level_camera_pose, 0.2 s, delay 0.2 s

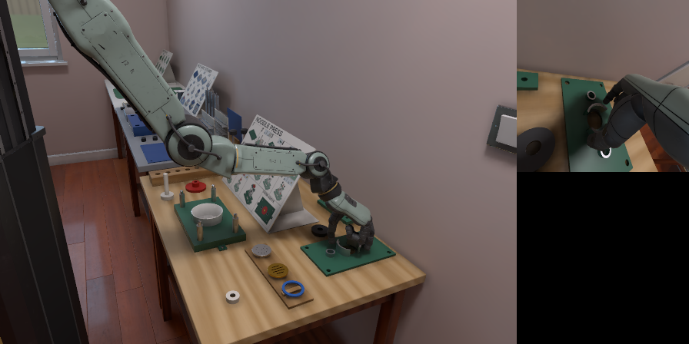R 278 600 875, 0 100 0, 96 0 -27, 53, tips 20 7 149, 20 106 150, 8 53 89, -13 49 79. Base. Camera 1397, 1 40 91, 100 -3 0
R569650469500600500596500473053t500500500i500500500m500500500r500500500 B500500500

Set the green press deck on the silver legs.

R570652469500600500596499473053i500499500m500500501r500500501
